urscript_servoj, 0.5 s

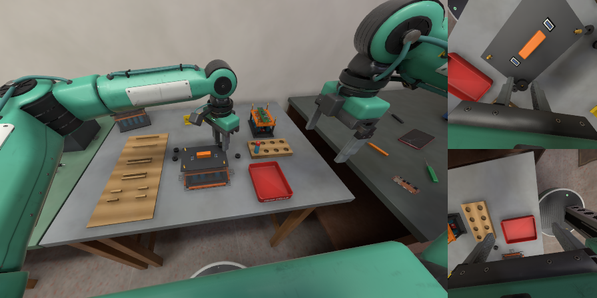R joints 123 68 -88 130 -59 106 -23, 372 -297 215, -1 0 -100, -100 0 1, 110. L joints 101 12 -87 98 101 -93 -151, 501 -57 115, 0 0 -100, 84 54 0, 34. Torso joints 522. Base. Head -8 45. Camera 136 -14 456, 70 -10 -71, -14 -99 0
servoj([2.1440, 1.1796, -1.5446, 2.2657, -1.0328, 1.8489, -0.4067]) # right
rq_move(0) # right
servoj([1.7636, 0.2067, -1.5214, 1.7139, 1.7693, -1.6282, -2.6281]) # left
rq_move(177) # left
set_torso([0.522])
set_base([0.000, 0.000, 0.0000])
set_head([-0.1443, 0.7793])

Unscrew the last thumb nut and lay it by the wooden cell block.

servoj([1.7651, 0.2073, -1.5239, 1.7172, 1.7661, -1.6264, -2.5920]) # left
rq_move(255) # left
set_base([0.000, 0.000, 0.0003])
set_head([-0.1415, 0.7792])
